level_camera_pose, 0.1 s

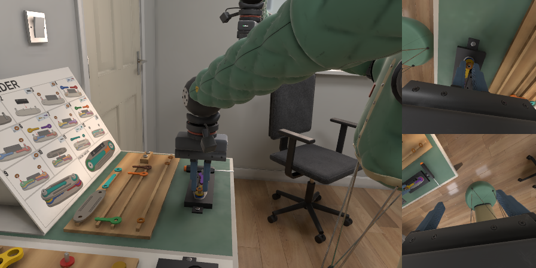R 143 76 915, 0 100 0, 34 0 94, 110. L 11 327 596, 0 100 0, -100 0 9, 15. Base. Camera 1190, 1 32 95, 100 -4 0
R536519479500600500534500594110 L503582399500600500400500509015 B500500500

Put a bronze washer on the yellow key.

L503583399500600500400500509000
